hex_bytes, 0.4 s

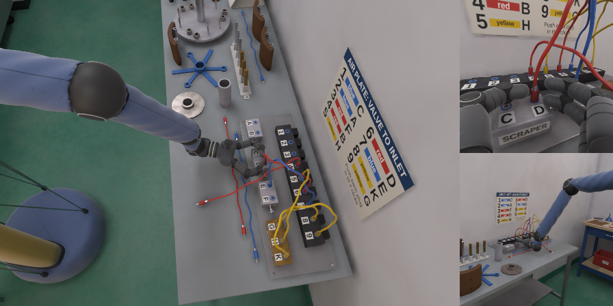R 113 970 483, 98 9 -20, -21 3 -98, 22, tips 0 -23 159, 15 22 160, -15 21 160. Base. Camera 1041, -1 88 47, 100 1 0

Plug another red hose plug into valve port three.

88680A53C7F464D802DE2800800800800800800800800800800800800
